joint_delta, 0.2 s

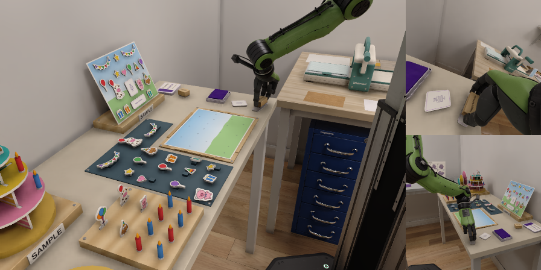R joints -29 30 93 -88 143, 150 -450 27, 7 -7 -100, -67 -74 0, 47, tips 15 14 124, 24 75 125, 7 75 125, -10 42 56. Torso joints 901. Base. Camera 479 602 522, -10 -86 -51, -99 12 -1

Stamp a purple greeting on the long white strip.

R497501507494501486t502530493i498484497m499484495r500499501 T492
